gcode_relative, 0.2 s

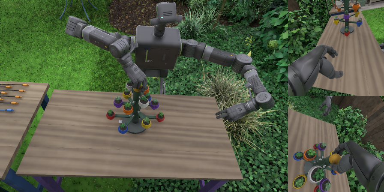R 444 -118 328, -1 -1 -100, 56 83 -1, 34, tips 15 22 124, 24 70 125, 6 71 125, -10 41 59, -21 40 54. L 481 383 181, -37 -18 -91, -43 90 0, 60, tips 15 -9 124, 24 -84 125, 6 -84 125, -10 -40 66, -21 -39 59. Base. Camera 1107 -134 998, -67 5 -74, 0 100 7

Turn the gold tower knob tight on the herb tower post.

T1 G91 G1 X0.3 Y0.2 Z-0.1 A0.1 B-0.1 C-20.5 S18.7
T1 M100 (ring) 0.0 0.1 -1.4
T1 M100 (little) -0.5 0.8 -1.1
T2 G91 G1 X0.0 Y0.0 Z0.0 A0.0 B0.0 C0.0 S59.5
